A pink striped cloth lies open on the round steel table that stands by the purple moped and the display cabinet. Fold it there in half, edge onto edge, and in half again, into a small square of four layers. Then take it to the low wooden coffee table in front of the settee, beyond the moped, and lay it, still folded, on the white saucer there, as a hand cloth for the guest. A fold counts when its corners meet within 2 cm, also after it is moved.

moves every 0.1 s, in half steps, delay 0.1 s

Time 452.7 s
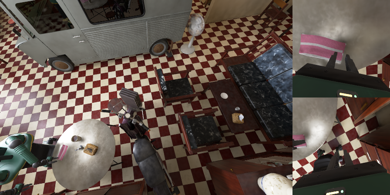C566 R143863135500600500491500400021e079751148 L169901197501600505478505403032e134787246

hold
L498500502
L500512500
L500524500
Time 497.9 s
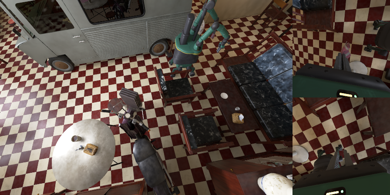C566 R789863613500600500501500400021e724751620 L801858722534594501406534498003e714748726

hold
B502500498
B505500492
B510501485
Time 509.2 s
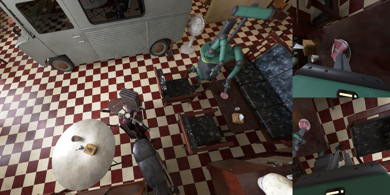C566 R735863493500600500401500487021e734751559 L827950452495571429506571570003e826826517

hold
hold
L500492508
L501480520
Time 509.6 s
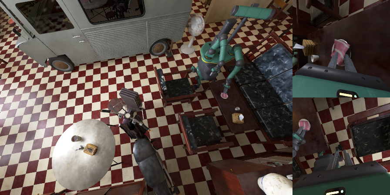C566 R735863493500600500401500487021e734751559 L827950452495571430506571571025e826825517

L503464532
L505452540502500500500
L505442538512500500500
L503432534526500499500e518402515
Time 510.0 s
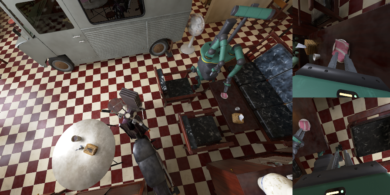C566 R735863493500600500401500487021e734751559 L827944458495571430506570571025e825818517

L503428526534498497500
L501428518538500497500
L500436508540500497500
L502442498540500497500
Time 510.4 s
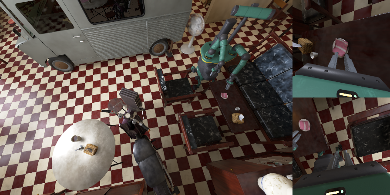C566 R735863493500600500401500487021e734751558 L827928464496586450506550586025e830793523

L502456496532500497500
L502476498
hold
hold
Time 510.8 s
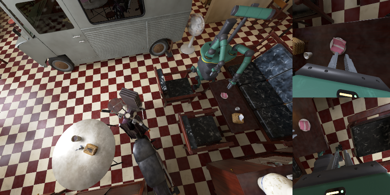C566 R735863493500600500401500487021e734751558 L828921464498594466507534594025e833789525

hold
hold
hold
hold
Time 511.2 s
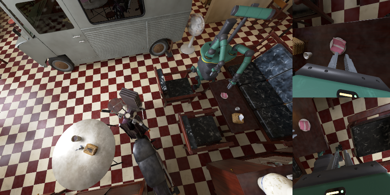C566 R735863493500600500401500487021e734751558 L828921463498594466507534594025e833789525

hold
hold
hold
hold
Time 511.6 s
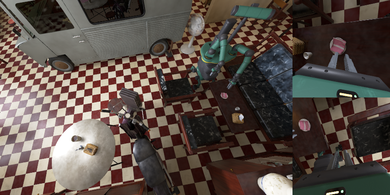C566 R735863493500600500401500487021e734751558 L828921463498594466507534594025e833789525

done
